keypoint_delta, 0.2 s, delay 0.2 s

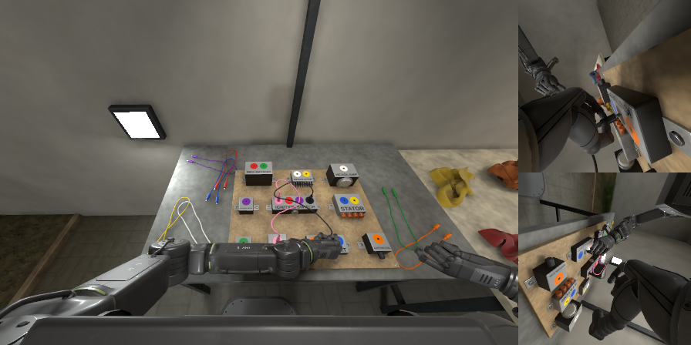R 431 457 140, -5 50 86, -100 0 -6, 31, tips 12 9 91, 13 70 91, 5 36 62, -8 34 55, -18 32 50. L 230 570 203, 44 45 78, -88 4 47, 0, tips 14 -30 90, 15 -48 92, 5 -38 53, -8 -36 47, -18 -35 43. Base. Head 0 50. Camera 621, 0 77 64, 100 0 0

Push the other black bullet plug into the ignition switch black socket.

R500500500505500501496500500t500499500i501500500m500500499r500500500l500500500 L499506499504500498496501502t504485492i504516487m500500500r500500500l500500500 B500500500 E499500
